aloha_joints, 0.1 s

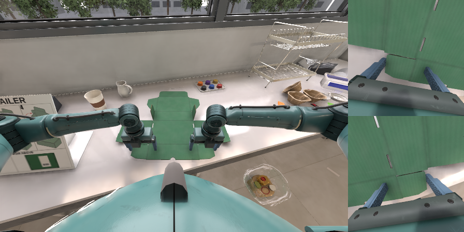R joints 78 41 -99 116 74 -77 77, 375 -132 843, 1 3 -100, 0 -100 -3, 101. L joints 69 43 -88 116 71 -84 73, 374 142 845, -1 -3 -100, 0 -100 3, 102. Torso joints 395. Base. Head 0 46. Camera 108 1 1324, 70 0 -72, 0 -100 0
[1.202, 0.758, -1.544, 2.029, 1.244, -1.463, 1.282, 0.93, 1.355, 0.720, -1.728, 2.021, 1.291, -1.350, 1.340, 0.92, 0.395, 0.000, 0.000, 0.000, 0.001, 0.800]

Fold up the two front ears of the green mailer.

[1.237, 0.741, -1.502, 2.048, 1.306, -1.495, 1.300, 0.91, 1.338, 0.720, -1.733, 2.013, 1.278, -1.320, 1.335, 0.91, 0.394, 0.000, 0.000, 0.000, 0.001, 0.800]
